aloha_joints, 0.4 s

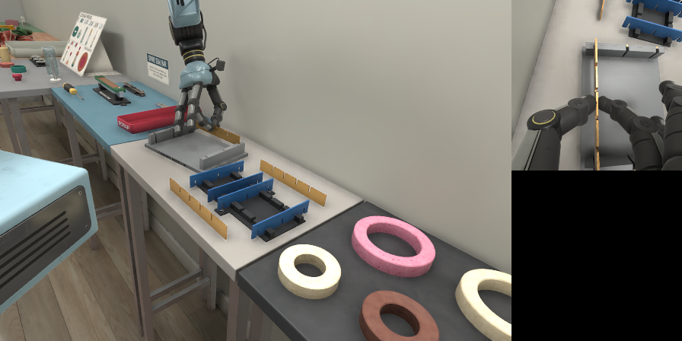R joints 5 55 20 80 -39 76 -126, 761 -21 948, -30 -42 -86, -89 44 10, 0, tips 0 -11 175, 30 97 176, 0 9 177, -30 97 176. Torso joints 567. Camera -65 -345 1262, 87 19 -46, 26 -96 8
[0.095, 0.961, 0.352, 1.401, -0.677, 1.328, -2.193, 0.00, 0.000, -0.011, 0.175, 0.030, 0.097, 0.176, 0.000, 0.009, 0.177, -0.030, 0.097, 0.176, 0.567]

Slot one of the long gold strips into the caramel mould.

[0.095, 0.964, 0.350, 1.406, -0.680, 1.319, -2.190, 0.00, 0.000, 0.004, 0.168, 0.030, 0.097, 0.176, 0.000, -0.015, 0.164, -0.030, 0.097, 0.176, 0.567]
